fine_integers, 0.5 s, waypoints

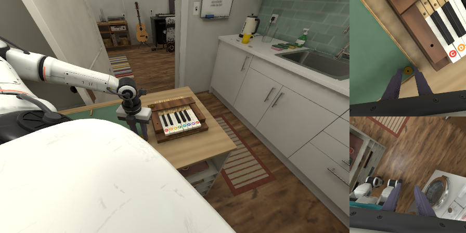R 310 -290 1075, 0 0 -100, -1 -100 0, 40. L 255 449 853, 0 0 -100, 62 -79 -1, 35. Base. Head 48 44. Camera 125 61 1347, 48 53 -70, 75 -67 0
31030,-28979,107513,-31367,80,-34,3978,25532,44921,85273,-29656,-10212,13,3502,0,0,0,8416,7713

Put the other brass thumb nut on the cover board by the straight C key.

31020,-28994,107497,-31367,87,-34,3978,25548,44879,84500,-29736,-10231,-85,2,-3,-2,2,8413,7712
